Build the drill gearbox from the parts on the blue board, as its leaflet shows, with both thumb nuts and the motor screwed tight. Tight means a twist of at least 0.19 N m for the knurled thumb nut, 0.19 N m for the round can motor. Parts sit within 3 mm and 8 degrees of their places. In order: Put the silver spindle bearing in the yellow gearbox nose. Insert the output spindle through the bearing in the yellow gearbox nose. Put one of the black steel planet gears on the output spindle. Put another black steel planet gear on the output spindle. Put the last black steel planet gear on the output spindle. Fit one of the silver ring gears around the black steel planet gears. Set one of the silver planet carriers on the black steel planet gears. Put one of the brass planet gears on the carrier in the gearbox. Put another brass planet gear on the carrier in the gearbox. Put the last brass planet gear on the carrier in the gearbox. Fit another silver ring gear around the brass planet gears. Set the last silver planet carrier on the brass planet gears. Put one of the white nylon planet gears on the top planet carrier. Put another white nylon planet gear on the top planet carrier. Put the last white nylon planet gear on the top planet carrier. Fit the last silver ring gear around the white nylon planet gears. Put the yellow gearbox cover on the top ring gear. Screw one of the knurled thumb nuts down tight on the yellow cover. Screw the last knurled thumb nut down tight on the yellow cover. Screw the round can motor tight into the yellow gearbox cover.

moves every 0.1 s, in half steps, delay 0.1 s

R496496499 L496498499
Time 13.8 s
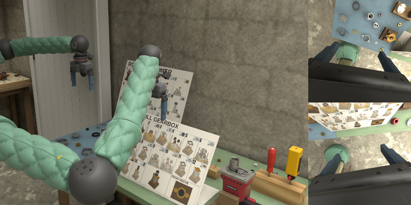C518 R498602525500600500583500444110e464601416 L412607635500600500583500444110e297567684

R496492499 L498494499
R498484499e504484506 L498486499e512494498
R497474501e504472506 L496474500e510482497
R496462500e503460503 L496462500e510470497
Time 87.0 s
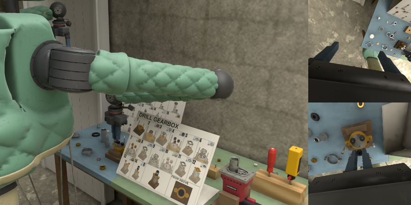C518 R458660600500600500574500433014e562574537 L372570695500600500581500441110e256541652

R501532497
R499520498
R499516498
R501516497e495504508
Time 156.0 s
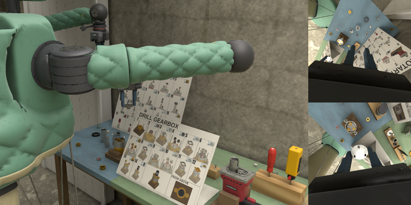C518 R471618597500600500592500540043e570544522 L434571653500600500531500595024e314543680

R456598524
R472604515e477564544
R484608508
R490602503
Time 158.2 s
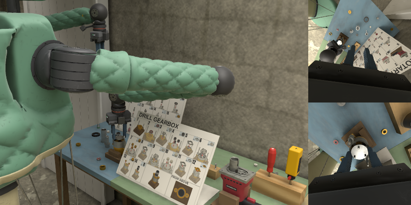C518 R461661603500600500591500540043e562570538 L434571653500600500531500595024e314543680

R499508498
hold
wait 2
R501498497500500500510
R501498497500500500509
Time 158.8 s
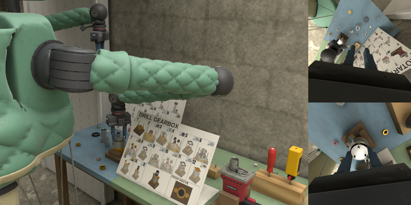C518 R461663603500600500591500540043e562571538 L434571653500600500531500595024e314543680

hold
hold
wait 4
R501486497
R501464497
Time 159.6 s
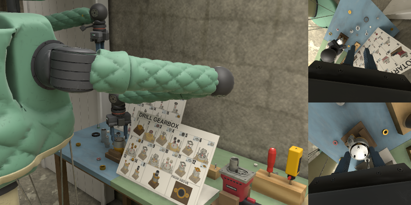C518 R461663603500600500591500540052e562571538 L434571653500600500531500595024e314543680

R495446515
R485440542
R476456568e472478559
R471484587e460492573
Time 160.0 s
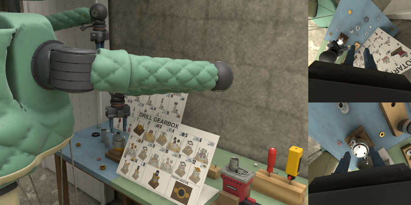C518 R459653609500600500591500540052e561567541 L434571652500600500531500595024e314543680

R467512597
R466524599
R466526599503492501500
R465526598503478501500
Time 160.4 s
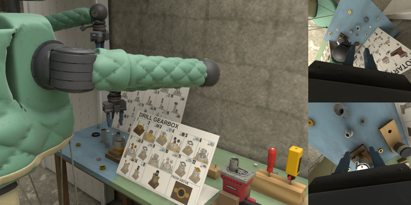C518 R452655630500600499591500541052e552567556 L434571653500600500531500595024e314543680

R467524597502468499500e437516573
R466526599502464499500e432512573
R467526597503464501500e432518566
R467526597501464502500e429522564
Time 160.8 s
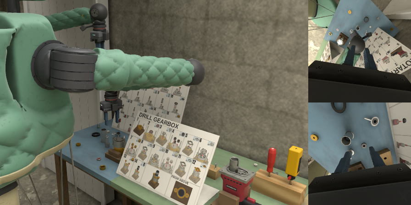C518 R445661650500600500580500560052e539570571 L434571653500600500531500595024e314543680

R468526598500464500500e421524566
R468524598502464499500e417524564
R470528586503466501500e424528553
R479532566503470501500
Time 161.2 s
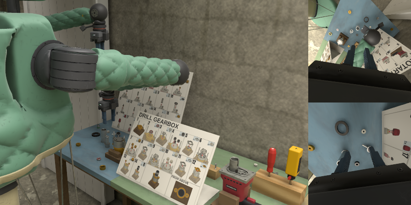C518 R438667671500600499562501578052e525573584 L434571653500600500531500595024e315543680

R490530538503480501500
R495514515
R500500500502498499500
hold
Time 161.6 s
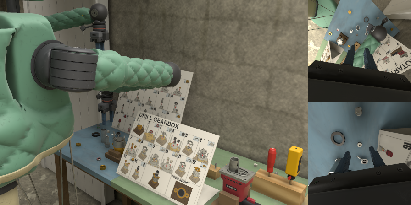C518 R436672678500600500553501585052e517577589 L434571653500600500531500595024e315542680

hold
hold
hold
hold
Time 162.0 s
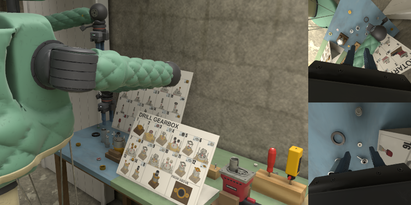C518 R436672678500600500553500585052e516576589 L433571653500600500531500595024e315542680

hold
R501518497500500500479
R501538497
R501554497
R501554497e478540502
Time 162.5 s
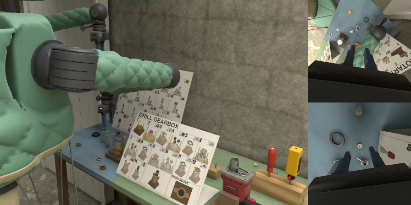C518 R436676678500600499553500585043e515579589 L434571653500600500531500595024e315542680

R500548496e477534504
R501528497
R501512497
hold
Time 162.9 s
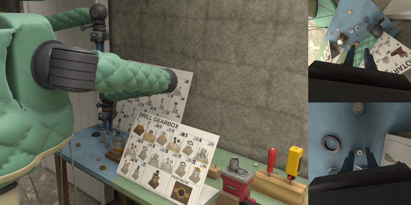C518 R436686678500600499553500585031e513584589 L434571653500600500531500595024e315543680

hold
hold
hold
R499496498503500501469
hold
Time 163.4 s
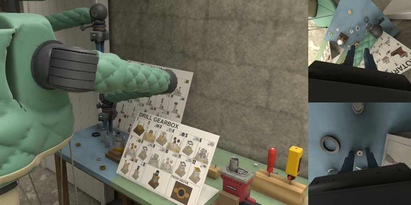C518 R436687678500600500553500585031e513585589 L434571653500600500531500595024e315543680

R501496497500500500500
hold
L500500500
L495512522
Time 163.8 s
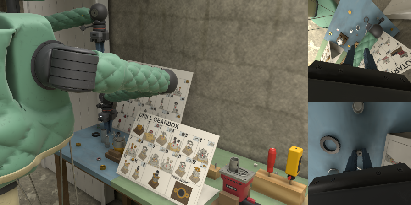C518 R436687678500600500553500585015e513585589 L434571653500600500531500595024e315543680

L486526546
L475544567
L470554579
L468560582
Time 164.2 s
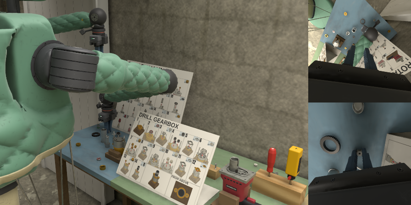C518 R436687678500600500553500585015e513585589 L430578664500600500531500595024e309546679

L466558583
L467556581
L468556582
L470558581e473520490
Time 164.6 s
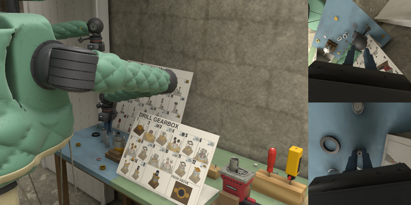C518 R436687678500600500553500585015e513585589 L423591682500600499531501595024e299552676

L469558584
L472560585
L475564583
L480566580
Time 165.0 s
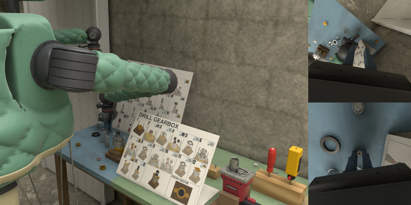C518 R436687678500600500553500585015e513585589 L417604700500600499531501595024e294556674

L488568577
L496576575
L506578569
L515584561
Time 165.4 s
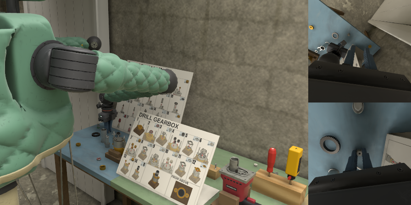C518 R436687678500600500553500585015e513585588 L414620716500600499531501595024e294561674

L527588553e558536514
L541590541
L550588533
L558588523
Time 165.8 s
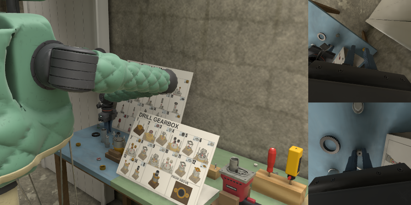C518 R436687678500600500553500585015e513585588 L420639727499600499531501595024e303568676

L563586516
L567584511
L563582504
L544552499
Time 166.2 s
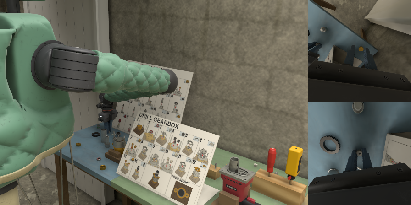C518 R436687678500600500553500585015e513585589 L432657732500600499531501595024e317577678

L519516496
hold
hold
hold
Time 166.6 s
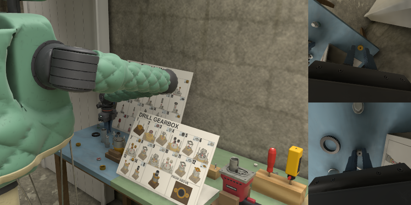C518 R436687678500600500553500585015e513584589 L436662732500600500531500595024e323580678

hold
R502498499 L503496498
L503496498
hold
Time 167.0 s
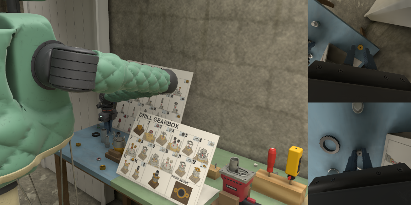C518 R436687678500600500553500585015e513585589 L436662732500600500531500595024e324580678

hold
R501496497 L527532498
L550566498
L554582493
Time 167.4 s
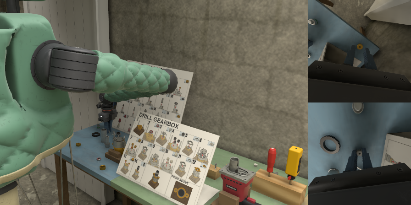C518 R436686678500600500553500585015e513585589 L440666732500600500531500595024e326581678

L537566496
L517534497
R500492496
R500470493500502500500 L498496497
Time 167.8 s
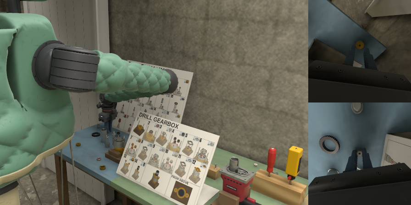C518 R436687679500600500553500585015e513584589 L446678732500600500531500595024e336588677

R502444487500504500500
R511424468500508500500e531466489
R520422444500510500500e546458479
R527430421500512500500
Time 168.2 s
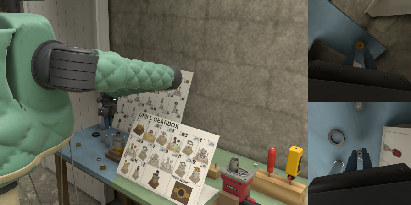C518 R438675674500600500556500583015e518579587 L446678731500600500531500595024e336588677

R529444405500512500500
R531454400498512501500
R532458402498512501500e561482447
R533458399498512501500e559478446
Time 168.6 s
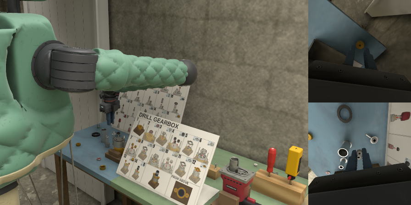C518 R444664656500600501563499578015e533572577 L446678731500600500531500595024e336588677

R533458399498512501500e556476445
R531460400497512499500e556482441
R533460399497512499500e553486438
R533458399500512500500e551484434
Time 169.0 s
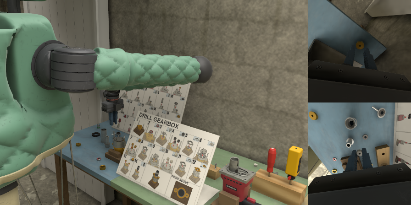C518 R450656636500600501569500572015e546566565 L446678731500600500531500595024e336588677

R533460399500512500500e550480432
R531464397498512501500
R530474403497512499500
R523502426497510499500
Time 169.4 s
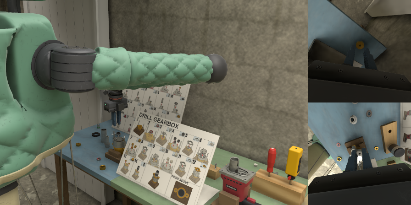C518 R457649616500600501575500566015e557561550 L446678731500600500531500595024e336588677

R515530451498508501500
R505530478
R502512492500502500500
hold
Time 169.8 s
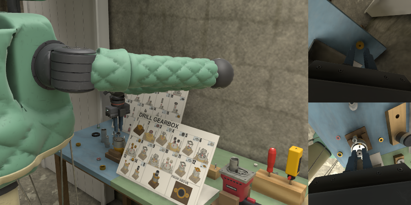C518 R459653607500600500578500562015e561564542 L446678731500600500531500595024e336588677

hold
hold
hold
L499494498
hold
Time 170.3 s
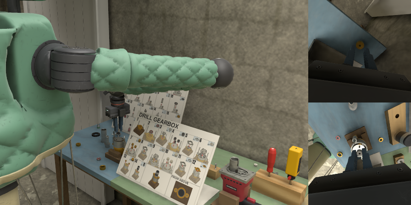C518 R459653607500600500579500562015e561564541 L446678731500600500531500595024e336588677

hold
hold
R499516498
R499534498 L500496496
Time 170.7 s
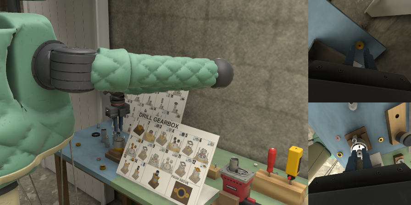C518 R459653607500600500579500562015e561564542 L446678732500600500531500595024e336588677

R501534497
R501520497
R501514497
R499514498
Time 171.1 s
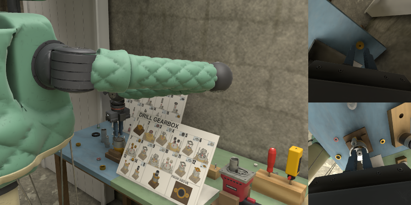C518 R459659607500600500579500562015e560568542 L446678731500600500531500595024e336588677

R499510498e497502507
Re495500508
hold
hold
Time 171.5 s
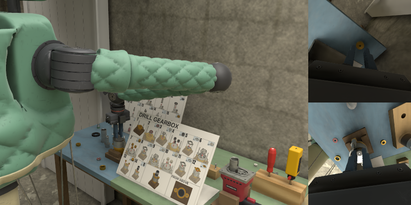C518 R459661608500600500579500562015e560568543 L446678731500600500531500595024e336588677

R501496497500500500510
hold
R501498497
hold
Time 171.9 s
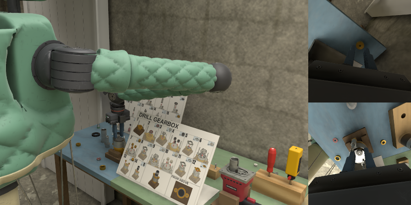C518 R459661608500600500579500562025e560568543 L446678731500600500531500595024e336588677

R501494497
R503472498
R512448497
R538430498
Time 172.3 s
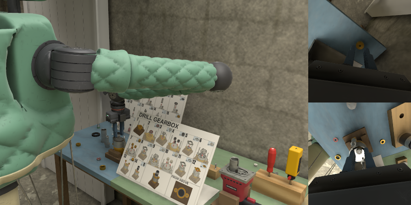C518 R460658608500600500579500562025e560567542 L446678731500600500531500595024e336588677

R568426497
R590430498e534448433
R597438495e533454427
R601444493e533458419
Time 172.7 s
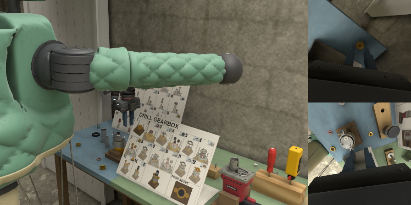C518 R474644608500600500579500562025e567557531 L446678731500600500531500595024e336588677

R603448489500502500500
R605452484500506500500
R604460475500508500500
R600474461500510500500e519486407 L499496498
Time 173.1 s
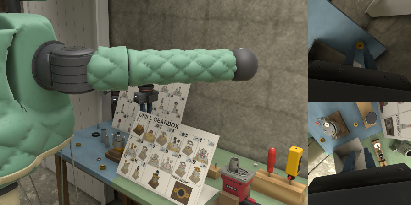C518 R496634605499600500580500560025e573549513 L446678731500600500531500595024e335588677

R600488449499510498500e516492406
R597504440499512498500e513504401
R595516436500512500500e509510402
R594524434500512500500e503512405
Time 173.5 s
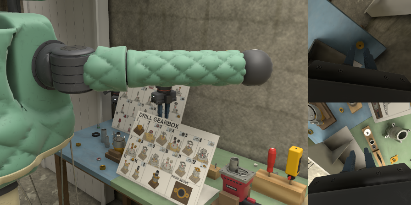C518 R516633595500600500585500553025e577547491 L446678731500600500531500595024e336588677

R590526436501510497500e500514414
R587532439501510497500e498512422
R590534439500510500500
R589534442500510500500
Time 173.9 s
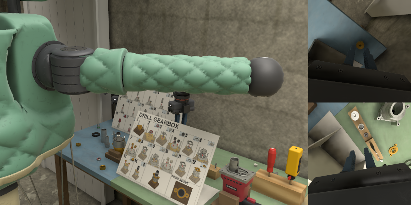C518 R535639582500600501588500547025e577549469 L446678731500600500531500595024e336588677

R588536440499510498500
R586540441499512498500
R585542444500512500500e491508454
R585546444500512500500e491510461
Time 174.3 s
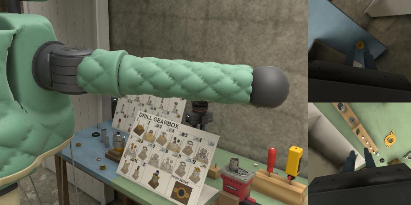C518 R554648570500600500592500540025e575552453 L446678731500600500531500595024e336589677

R582548446499510498500e492512472
R580556447499510498500e495510480
R575562450502508499500
R569570456502506499500
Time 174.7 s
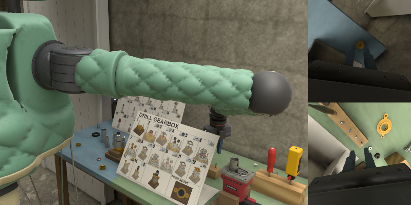C518 R572659559500600500594500533025e572554443 L446678731500600500531500595024e336588677

R558578461
R542578473
R521566485
R506536494
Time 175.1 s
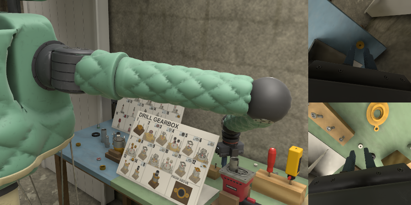C518 R583676552499600500595501531025e572557441 L446678731500600500531500595024e336588677

R501510497
hold
hold
hold
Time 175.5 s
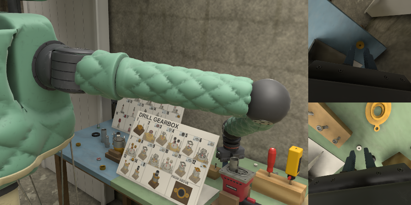C518 R583679551500600500595500531025e572559442 L446678731500600500531500595024e336588677

hold
R496496500
R494494501
hold
hold
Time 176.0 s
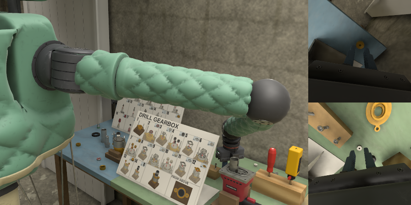C518 R583679552500600500595500531025e572559442 L446678731500600500531500595024e336588677

hold
R497516499500500500506
R497534499e509510539
R497538499e508514537
